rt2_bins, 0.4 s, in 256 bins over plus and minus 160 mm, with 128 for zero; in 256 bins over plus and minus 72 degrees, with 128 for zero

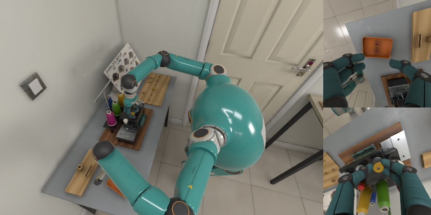R 492 87 184, 1 0 -100, 33 95 0, 16, tips 0 -16 145, 12 17 146, -12 17 146. L 422 433 171, 1 1 -100, 98 -21 1, 50, tips 0 34 131, 12 -33 132, -12 -33 132. Base. Camera 179 618 918, 17 -64 -75, -95 -30 4

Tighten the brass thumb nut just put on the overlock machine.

0 127 129 128 129 128 49 255 128 132 126 128 125 127 128 125 127 128 128 128 128 128 128 155 128 128 128 128 128 128 128 128 128 128 128 128
